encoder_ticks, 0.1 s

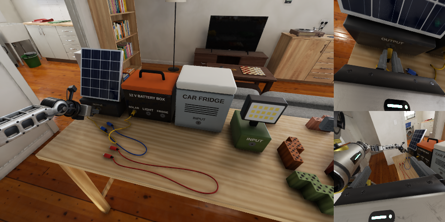R joints 9 30 33 138 -54 87 -22, 263 -170 354, 10 99 -7, 99 -10 -5, 110. L joints 27 66 -35 76 -111 32 2, 559 513 54, 74 2 -68, 2 -100 0, 13. Torso joints 406. Base. Camera 123 21 491, 76 20 -62, 25 -97 0
2151,2393,2420,3620,1437,3043,1801,110,2356,2804,1652,2912,789,2416,2073,13,406,0,0,2048

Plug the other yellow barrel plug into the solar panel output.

2151,2393,2420,3620,1438,3043,1801,110,2370,2792,1650,2897,789,2423,2061,0,406,0,0,2048
